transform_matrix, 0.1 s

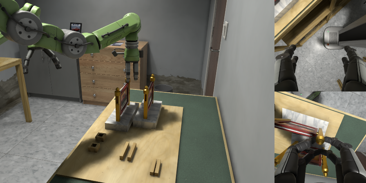R 649 -112 177, 0 0 -100, 51 86 0, 18, tips 19 -17 146, 18 17 146, -18 5 142, -18 -4 142. L 307 128 222, -1 -30 -95, -100 2 0, 126, tips 18 74 147, 18 -74 147, -18 -74 147, -18 74 147. Base. Camera 58 -990 549, 54 75 -38, 82 -58 1
right matrix: -0.861 0.508 0.001 0.649 0.508 0.861 0.001 -0.112 -0.001 0.001 -1.000 0.177; gripper: 0.018; thumb: 0.019 -0.017 0.146; index: 0.018 0.017 0.146; middle: -0.018 0.005 0.142; ring: -0.018 -0.004 0.142
left matrix: -0.021 -1.000 -0.009 0.307 -0.954 0.023 -0.298 0.128 0.298 0.002 -0.955 0.222; gripper: 0.126; thumb: 0.018 0.074 0.147; index: 0.018 -0.074 0.147; middle: -0.018 -0.074 0.147; ring: -0.018 0.074 0.147
base: 0.000 0.000 0.000

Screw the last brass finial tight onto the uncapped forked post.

right matrix: -0.809 0.588 0.000 0.648 0.588 0.809 0.000 -0.113 0.000 0.000 -1.000 0.178; gripper: 0.003; thumb: 0.018 0.012 0.130; index: 0.018 -0.024 0.121; middle: -0.018 -0.023 0.123; ring: -0.018 0.024 0.122
left matrix: -0.021 -1.000 -0.009 0.307 -0.955 0.023 -0.296 0.128 0.297 0.003 -0.955 0.222
